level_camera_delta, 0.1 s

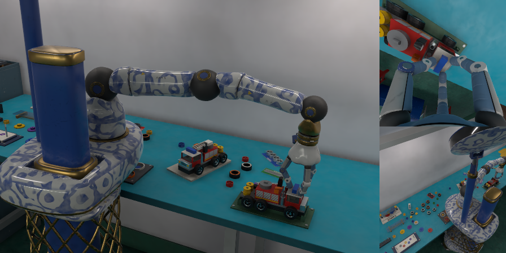R 342 654 1117, -5 100 2, 90 5 -43, 33, tips 0 -23 146, 22 12 147, -22 12 147. Base. Camera 757, 1 39 92, 100 -2 0

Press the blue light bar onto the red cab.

R500490500500500500499t500500500i499500500m501500500
